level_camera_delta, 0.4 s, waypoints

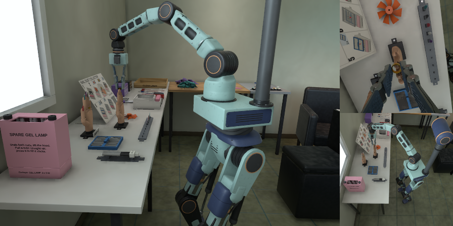R -286 230 1395, 0 100 0, 100 0 -3, 21. Base. Camera 1255, 0 27 96, 100 -1 0

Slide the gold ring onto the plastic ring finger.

R501528499500500500480 B500500500
